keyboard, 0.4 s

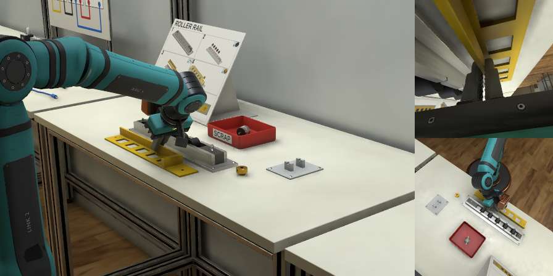R -148 577 1744, -38 76 53, -81 0 -58, 5. Camera 602, -1 31 95, 100 3 0

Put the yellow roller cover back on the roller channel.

> r31 x5
